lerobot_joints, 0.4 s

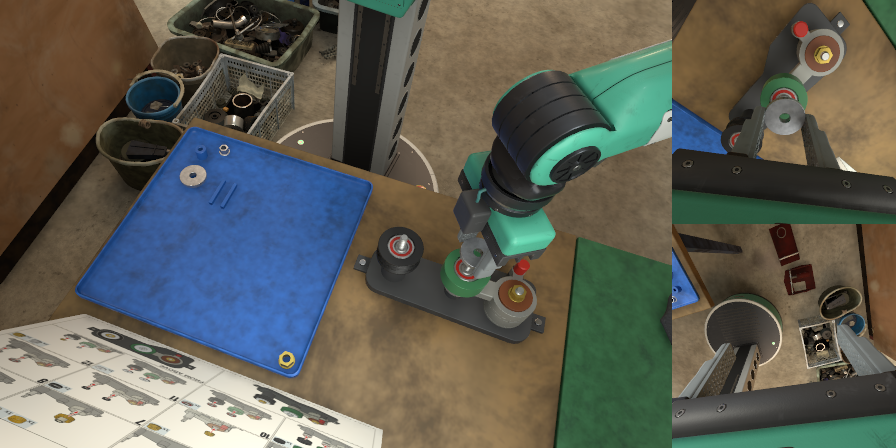R joints 117 76 -84 123 -66 113 -128, 398 -379 1161, 0 0 -100, 0 -100 0, 110. L joints 121 67 -123 117 -82 81 -4, 496 363 976, 1 1 -100, 77 64 1, 40. Torso joints 605. Camera 822 317 1472, -48 -20 -85, -44 89 4
{"right_j1.pos": 117.0, "right_j2.pos": 76.2, "right_j3.pos": -83.9, "right_j4.pos": 122.5, "right_j5.pos": -65.6, "right_j6.pos": 112.8, "right_j7.pos": -128.2, "right_grip.pos": 100, "left_j1.pos": 120.6, "left_j2.pos": 67.1, "left_j3.pos": -123.2, "left_j4.pos": 117.2, "left_j5.pos": -82.5, "left_j6.pos": 80.6, "left_j7.pos": -4.2, "left_grip.pos": 36, "t1.pos": 604.6}

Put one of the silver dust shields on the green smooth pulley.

{"right_j1.pos": 117.0, "right_j2.pos": 76.2, "right_j3.pos": -84.0, "right_j4.pos": 122.5, "right_j5.pos": -65.6, "right_j6.pos": 112.8, "right_j7.pos": -128.3, "right_grip.pos": 100, "left_j1.pos": 117.9, "left_j2.pos": 67.2, "left_j3.pos": -123.9, "left_j4.pos": 117.8, "left_j5.pos": -85.7, "left_j6.pos": 77.5, "left_j7.pos": -3.2, "left_grip.pos": 27, "t1.pos": 604.6}
